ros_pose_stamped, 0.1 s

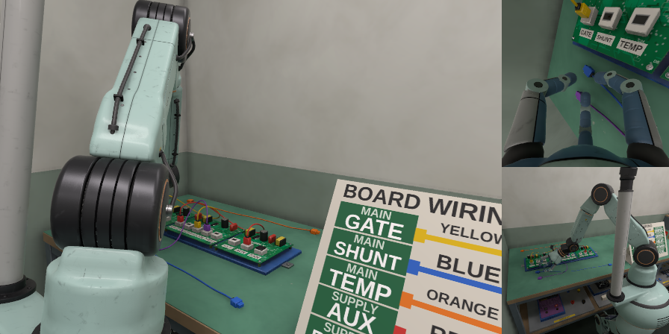R 304 494 50, 17 75 -64, -15 -62 -77, 32, tips 0 -24 147, 21 12 147, -21 12 147. Base. Camera -265 -402 401, 77 61 -19, 63 -78 1
pose: {position: {x: 0.3038, y: 0.4940, z: 0.0500}, orientation: {x: -0.900, y: 0.105, z: -0.044, w: 0.421}}
gripper: {position: 0.0324}
thumb: {thumb_x: 0.0000, thumb_y: -0.0239, thumb_z: 0.1468}
index: {index_x: 0.0213, index_y: 0.0118, index_z: 0.1472}
middle: {middle_x: -0.0209, middle_y: 0.0123, middle_z: 0.1470}
base: {forward: 0.0000, left: 0.0000, turn_left: 0.000}

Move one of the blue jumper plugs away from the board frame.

pose: {position: {x: 0.3102, y: 0.5157, z: 0.0345}, orientation: {x: -0.909, y: 0.102, z: -0.040, w: 0.402}}
index: {index_x: 0.0214, index_y: 0.0118, index_z: 0.1471}
middle: {middle_x: -0.0209, middle_y: 0.0122, middle_z: 0.1470}
